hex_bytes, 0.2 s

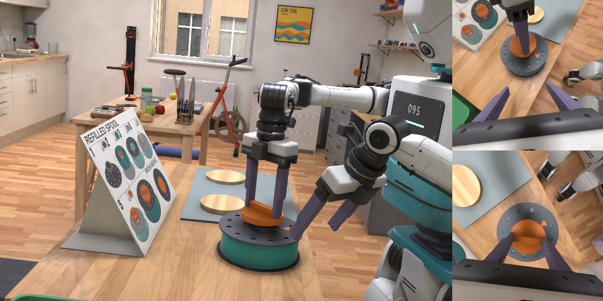R 122 384 1032, 1 100 0, 71 -1 -71, 73. L 218 367 889, -29 87 41, 82 1 57, 100. Camera 500, 2 24 97, 100 -9 0

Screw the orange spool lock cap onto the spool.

7F180C8098008008008237FF800800800800800377
